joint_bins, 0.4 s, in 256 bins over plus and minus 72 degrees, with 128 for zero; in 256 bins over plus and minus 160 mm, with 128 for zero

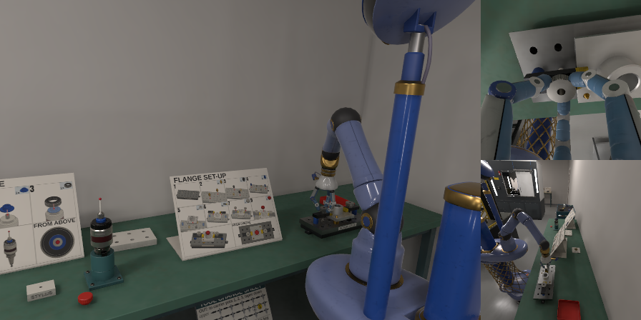R joints 12 39 -24 90 18 55 85, 510 -247 102, 1 0 -100, -60 -80 -1, 28, tips 0 -22 145, 21 8 146, -16 14 145. Torso joints 585. Base. Camera -517 850 641, 82 -53 -23, -53 -85 5

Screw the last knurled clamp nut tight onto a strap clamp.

121 131 117 128 138 130 172 23 128 128 128 126 131 127 126 126 128 128 128 128 128
